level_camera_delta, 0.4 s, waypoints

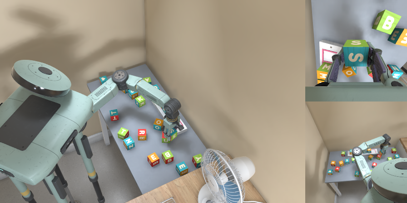R 91 1518 1077, 0 100 0, -73 0 -68, 50. Camera 1620, -1 75 66, 100 1 0

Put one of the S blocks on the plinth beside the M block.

R531500602501526500492
